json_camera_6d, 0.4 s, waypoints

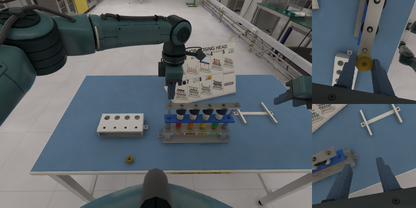R 398 -7 444, 9 27 96, 98 12 -13, 42. L 53 -41 523, 1 71 71, 0 71 -71, 27. Base. Head 0 45. Camera 611, 0 -71 -70
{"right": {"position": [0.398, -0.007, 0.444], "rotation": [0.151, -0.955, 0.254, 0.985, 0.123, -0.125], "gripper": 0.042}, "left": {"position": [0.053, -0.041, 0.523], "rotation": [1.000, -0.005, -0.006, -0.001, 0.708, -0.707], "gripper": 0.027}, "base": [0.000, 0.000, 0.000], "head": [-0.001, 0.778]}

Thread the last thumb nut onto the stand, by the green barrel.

{"right": {"position": [0.398, -0.007, 0.444], "rotation": [0.151, -0.955, 0.254, 0.985, 0.123, -0.125], "gripper": 0.042}, "left": {"position": [0.051, -0.025, 0.538], "rotation": [1.000, -0.008, -0.003, 0.003, 0.707, -0.708], "gripper": 0.000}, "base": [0.000, 0.000, 0.000], "head": [-0.001, 0.778]}
